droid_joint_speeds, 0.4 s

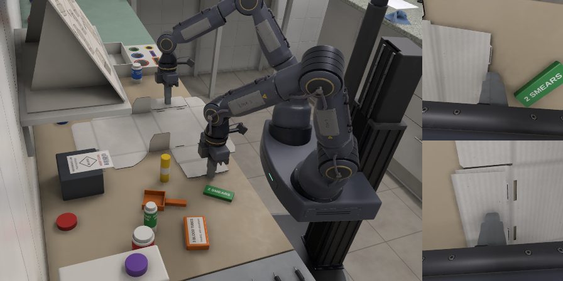R joints 5 34 -9 85 -7 61 -24, 505 -292 19, -4 16 -99, -25 95 17, 0. L joints -12 28 7 113 -30 50 56, 399 119 16, 0 1 -100, -26 97 1, 0. Torso joints 400. Base. Camera 618 1041 826, -18 -79 -59, -98 14 11

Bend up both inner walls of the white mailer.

[0.00, 0.01, 0.00, -0.01, 0.00, 0.00, 0.00, 1.00, -0.11, -0.08, 0.08, -0.18, 0.12, 0.29, 0.00, 1.00, -0.001, 0.000, 0.000, 0.000]
